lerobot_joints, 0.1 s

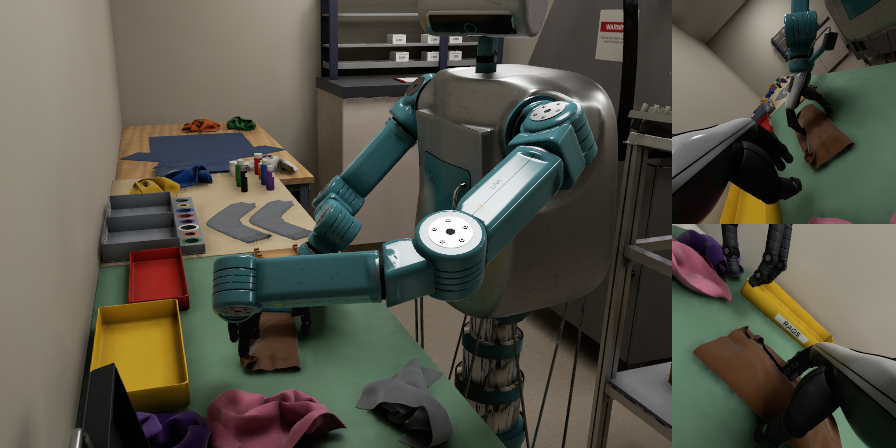R joints 48 8 -73 97 4 -95 79, 457 13 22, 3 0 -100, 99 -13 3, 76, tips 15 2 125, 21 93 126, 4 92 125. L joints 67 32 -63 55 116 -74 -84, 549 163 88, -1 -26 -97, 4 97 -26, 22, tips 15 -28 124, 21 -65 126, 4 -65 125. Torso joints 342. Base. Camera 670 1115 589, -27 -91 -31, -96 28 0
{"right_j1.pos": 47.7, "right_j2.pos": 7.9, "right_j3.pos": -73.2, "right_j4.pos": 97.1, "right_j5.pos": 4.2, "right_j6.pos": -94.9, "right_j7.pos": 79.2, "right_grip.pos": 79, "right_thumb_x.pos": 15.1, "right_thumb_y.pos": 1.7, "right_thumb_z.pos": 124.8, "right_index_x.pos": 21.3, "right_index_y.pos": 92.6, "right_index_z.pos": 125.6, "right_middle_x.pos": 4.0, "right_middle_y.pos": 91.9, "right_middle_z.pos": 125.5, "left_j1.pos": 67.3, "left_j2.pos": 31.7, "left_j3.pos": -62.5, "left_j4.pos": 54.9, "left_j5.pos": 115.7, "left_j6.pos": -74.2, "left_j7.pos": -83.9, "left_grip.pos": 23, "left_thumb_x.pos": 15.0, "left_thumb_y.pos": -28.4, "left_thumb_z.pos": 124.5, "left_index_x.pos": 21.3, "left_index_y.pos": -65.4, "left_index_z.pos": 125.5, "left_middle_x.pos": 4.3, "left_middle_y.pos": -65.1, "left_middle_z.pos": 125.4, "t1.pos": 342.1, "forward.pos": 0.0, "left.pos": 0.0, "turn_left.pos": 0.0}

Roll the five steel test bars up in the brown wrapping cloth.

{"right_j1.pos": 47.5, "right_j2.pos": 7.9, "right_j3.pos": -73.3, "right_j4.pos": 96.2, "right_j5.pos": 4.3, "right_j6.pos": -94.1, "right_j7.pos": 79.1, "right_grip.pos": 79, "right_thumb_x.pos": 15.2, "right_thumb_y.pos": 1.0, "right_thumb_z.pos": 124.7, "right_index_x.pos": 21.4, "right_index_y.pos": 91.7, "right_index_z.pos": 125.7, "right_middle_x.pos": 4.0, "right_middle_y.pos": 92.6, "right_middle_z.pos": 125.5, "left_j1.pos": 67.3, "left_j2.pos": 31.7, "left_j3.pos": -62.5, "left_j4.pos": 54.9, "left_j5.pos": 115.7, "left_j6.pos": -74.2, "left_j7.pos": -83.9, "left_grip.pos": 23, "left_thumb_x.pos": 15.0, "left_thumb_y.pos": -28.0, "left_thumb_z.pos": 124.3, "left_index_x.pos": 21.3, "left_index_y.pos": -65.7, "left_index_z.pos": 125.6, "left_middle_x.pos": 4.3, "left_middle_y.pos": -65.2, "left_middle_z.pos": 125.4, "t1.pos": 342.0, "forward.pos": -0.1, "left.pos": 0.0, "turn_left.pos": 0.0}
